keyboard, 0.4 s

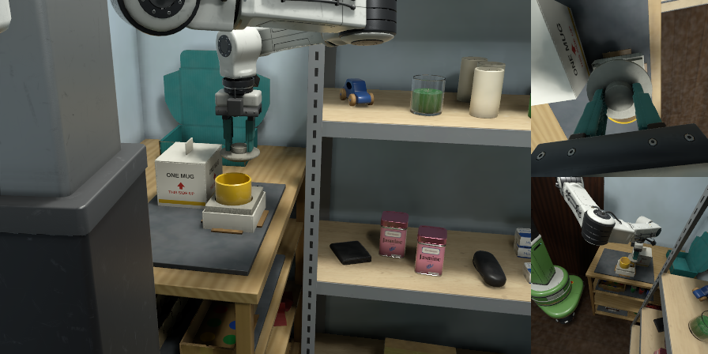R -59 381 1224, 0 100 0, 99 0 -17, 38. Base. Camera 552, 0 35 94, 100 0 0

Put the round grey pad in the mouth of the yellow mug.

> a10 f17 s50 x4
